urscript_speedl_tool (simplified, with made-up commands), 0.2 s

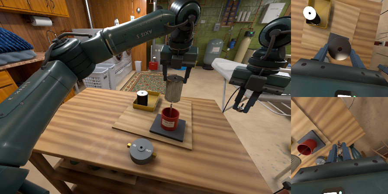R 311 213 292, 0 100 -1, 74 0 -68, 17. L 117 161 410, 10 94 32, 95 1 -31, 66. Base. Camera 446, 0 51 86, 100 0 0

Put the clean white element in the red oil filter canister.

right: speedl(in_tool([0.000, 0.000, 0.000, 0.00, 0.00, 0.00]), a=5)
right: rq_move(255)
left: speedl(in_tool([-0.016, 0.007, 0.035, 0.00, 0.00, 0.00]), a=5)
left: rq_move(110)
set_base([0.000, 0.000, 0.00])
